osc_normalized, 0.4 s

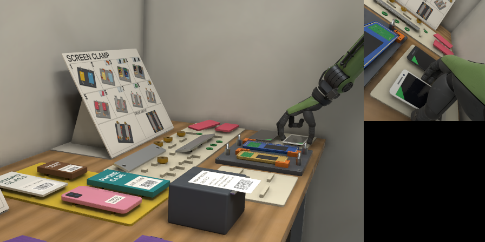R 161 -572 19, 1 -2 -100, 87 -50 2, 66, tips 15 5 124, 24 85 125, 6 87 125, -10 40 66. Base. Camera 607 787 345, -6 -98 -20, -100 6 4

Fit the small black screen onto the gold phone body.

[0.000, 0.000, 0.000, 0.000, 0.000, 0.000, 0.05, 0.000, 0.047, -0.001, 0.000, -0.030, 0.000, 0.004, -0.013, -0.008, 0.000, -0.005, -0.012, 0.000, 0.000, 0.000]
